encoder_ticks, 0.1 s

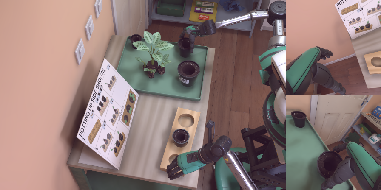R joints 84 110 -82 119 -125 68 -85, 395 -562 87, 22 8 -97, 32 -95 -1, 96, tips 15 -12 123, 24 104 125, 6 106 125, -10 40 66, -21 39 59. L joints 90 58 -51 112 69 -97 45, 511 229 265, 0 0 -100, -100 0 0, 96, tips 15 12 123, 21 -106 124, 4 -106 125, -13 -107 122, -28 -104 102. Torso joints 234. Base. Camera 662 782 1561, -1 -57 -82, -100 6 -3
3000,3305,1114,3404,621,2818,1080,96,15,-12,123,24,104,125,6,106,125,-10,40,66,-21,39,59,3073,2706,1467,3325,2834,942,2562,96,15,12,123,21,-106,124,4,-106,125,-13,-107,122,-28,-104,102,234,0,0,2048

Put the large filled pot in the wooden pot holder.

2993,3300,1106,3403,610,2808,1094,96,15,-12,123,24,105,124,6,106,125,-10,40,65,-21,39,59,3073,2706,1467,3325,2834,942,2562,96,15,12,123,21,-106,124,4,-106,125,-13,-107,122,-28,-104,102,234,0,0,2048
